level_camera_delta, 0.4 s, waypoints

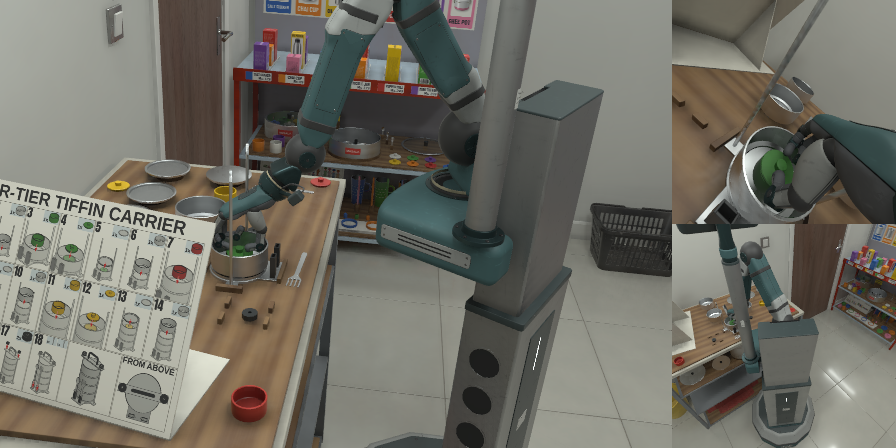R -151 672 1205, -5 99 -12, -100 -5 0, 15, tips 17 25 106, 18 66 107, 6 43 73. Base. Camera 1620, 3 45 90, 100 -6 0

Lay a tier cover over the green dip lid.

R503452500500500500497t500503500i499501500m500500500 B500500500
